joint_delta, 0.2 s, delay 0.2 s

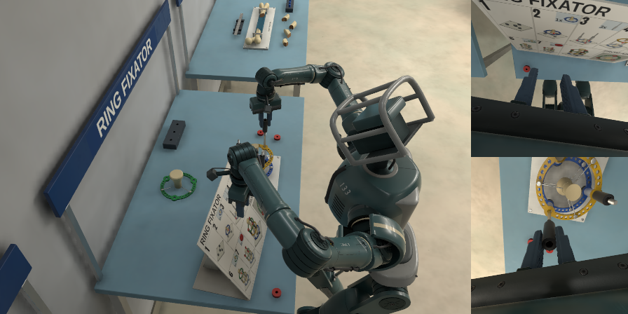R joints 121 66 -100 105 -73 105 -75, 408 -334 219, 0 -1 -100, 90 43 -1, 19. L joints 138 36 -111 97 -52 96 46, 411 159 302, 0 0 -100, -16 -99 -1, 36. Torso joints 352. Base. Camera 270 914 1245, 15 -71 -69, -98 -18 -3

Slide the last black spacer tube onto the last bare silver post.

R487515462524479453498481 L499498500497500501499500 B500500500
